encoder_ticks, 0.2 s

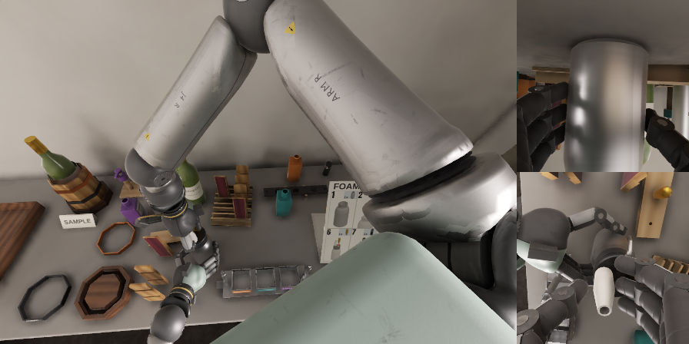R joints 116 -1 -134 108 -42 12 -153, 439 -7 199, 0 -1 -100, 98 -22 0, 26, tips 0 -24 145, 23 20 147, 0 20 146, -23 22 146. L joints 0 31 -61 104 19 -16 -71, 448 -17 66, 73 -56 -40, 61 79 1, 67, tips 0 45 145, 23 -39 146, 0 -39 146, -23 -37 146. Torso joints 842. Base. Head -30 50. Camera 121 -37 785, 55 -32 -77, -50 -87 0
3364,2036,527,3281,1569,2188,307,26,0,-24,145,23,20,147,0,20,146,-23,22,146,2044,2404,1354,3232,2263,1865,1243,67,0,45,145,23,-39,146,0,-39,146,-23,-37,146,842,0,0,2048,1706,2617

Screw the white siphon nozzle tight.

3374,2031,515,3283,1586,2195,215,19,0,-19,145,23,16,147,0,16,146,-23,18,146,2044,2404,1354,3231,2264,1867,1242,52,0,14,140,23,-21,143,0,-22,144,-23,-22,144,842,0,0,2048,1707,2617
